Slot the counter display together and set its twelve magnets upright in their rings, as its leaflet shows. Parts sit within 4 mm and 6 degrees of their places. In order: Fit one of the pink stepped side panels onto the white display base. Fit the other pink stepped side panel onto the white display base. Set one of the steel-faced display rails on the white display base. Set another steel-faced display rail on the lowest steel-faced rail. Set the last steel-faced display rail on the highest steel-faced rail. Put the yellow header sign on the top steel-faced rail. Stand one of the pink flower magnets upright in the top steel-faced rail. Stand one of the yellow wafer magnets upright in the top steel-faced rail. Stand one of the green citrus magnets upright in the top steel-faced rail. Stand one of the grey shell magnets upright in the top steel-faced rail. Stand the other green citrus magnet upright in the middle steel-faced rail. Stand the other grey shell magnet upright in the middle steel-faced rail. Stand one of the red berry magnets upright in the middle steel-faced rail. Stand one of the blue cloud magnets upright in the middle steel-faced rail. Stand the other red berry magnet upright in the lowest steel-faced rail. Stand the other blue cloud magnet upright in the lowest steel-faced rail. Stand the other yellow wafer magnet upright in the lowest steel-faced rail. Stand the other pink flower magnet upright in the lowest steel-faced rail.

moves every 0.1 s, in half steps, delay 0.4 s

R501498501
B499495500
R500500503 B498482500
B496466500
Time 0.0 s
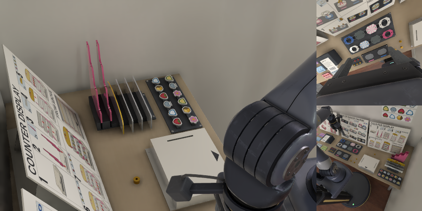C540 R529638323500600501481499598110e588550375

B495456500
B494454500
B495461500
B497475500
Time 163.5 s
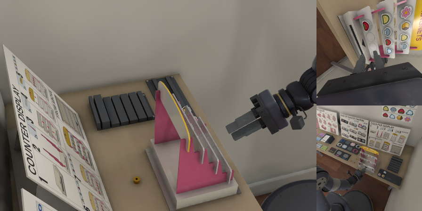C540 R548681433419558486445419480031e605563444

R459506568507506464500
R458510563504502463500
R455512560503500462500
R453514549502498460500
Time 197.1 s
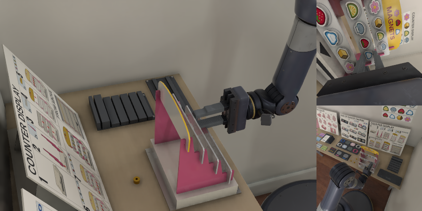C540 R526672434405508469493400497026e582584452

R517496506501500499500
R536494513500500497500
R559488520502500493500
R571484524503500489540
R578482526505500487540
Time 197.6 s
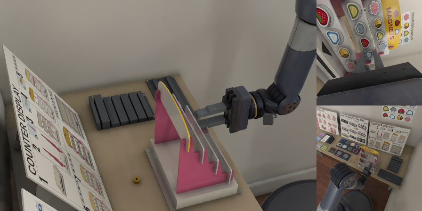C540 R527672434405508469493400497026e582584452

R578484526505500487540
R570486523505500487540
R557488518503500489532
R542490513502500493500
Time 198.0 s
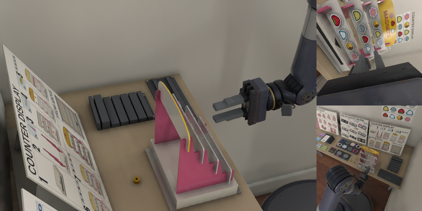C540 R540670439406514470487401495034e586579456

R528494510502500496500
R513498505
hold
hold
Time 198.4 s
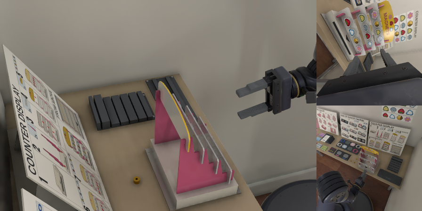C540 R554667443407523470478403492070e594571461

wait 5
R501498501
hold
hold
hold
hold
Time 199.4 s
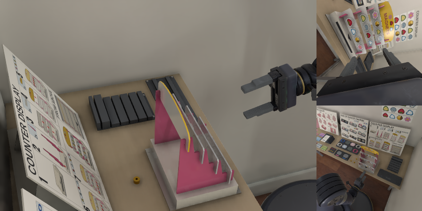C540 R556666444408525470477403492080e596569463

hold
hold
hold
hold
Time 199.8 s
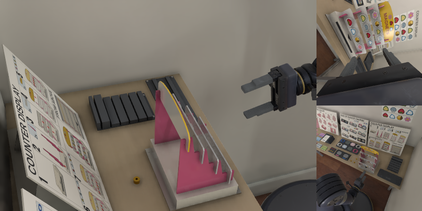C540 R556666444408525470477403492080e596569463

hold
hold
hold
hold
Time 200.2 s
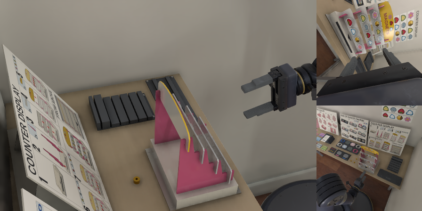C540 R556666444408525470477403492080e596569463

done
